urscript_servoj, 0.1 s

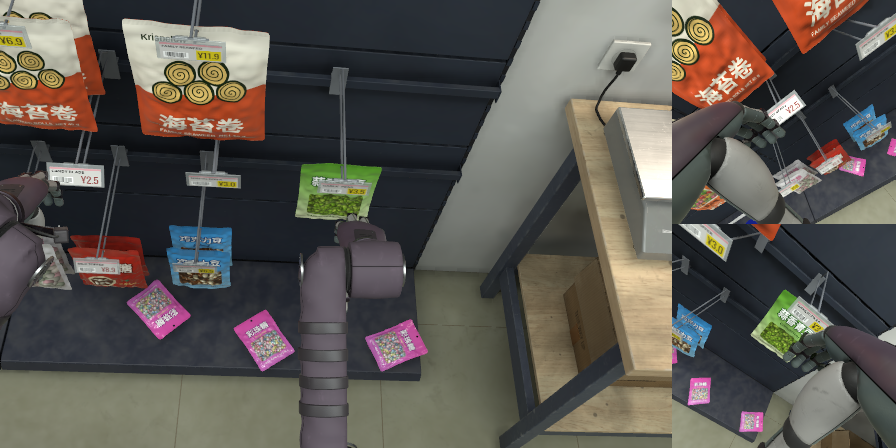R joints 8 -9 19 75 -21 79 3, 458 -347 913, 0 0 -100, 100 0 0, 114, tips 15 -24 137, 21 109 141, 4 109 141, -13 110 136, -28 111 118. L joints -39 7 11 65 -41 94 34, 465 123 977, 0 0 -100, -100 0 0, 114, tips 15 24 137, 21 -109 141, 4 -109 140, -13 -110 136, -28 -111 118. Torso joints 142. Camera -78 -208 1960, 51 -11 -85, -1 -99 12
servoj([0.1333, -0.1521, 0.3336, 1.3079, -0.3624, 1.3823, 0.0527]) # right
rq_move(0) # right
set_thumb([0.015, -0.024, 0.137]) # right
set_index([0.021, 0.109, 0.141]) # right
set_middle([0.004, 0.109, 0.141]) # right
set_ring([-0.013, 0.110, 0.136]) # right
set_little([-0.028, 0.111, 0.118]) # right
servoj([-0.6787, 0.1141, 0.1920, 1.1292, -0.7122, 1.6395, 0.6003]) # left
rq_move(0) # left
set_thumb([0.015, 0.024, 0.137]) # left
set_index([0.021, -0.109, 0.141]) # left
set_middle([0.004, -0.109, 0.140]) # left
set_ring([-0.013, -0.110, 0.136]) # left
set_little([-0.028, -0.111, 0.118]) # left
set_torso([0.142])

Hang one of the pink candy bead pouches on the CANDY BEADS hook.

servoj([0.1363, -0.1526, 0.3348, 1.3085, -0.3614, 1.3814, 0.0512]) # right
servoj([-0.6602, 0.1141, 0.2128, 1.1293, -0.7155, 1.6416, 0.6009]) # left
set_torso([0.117])
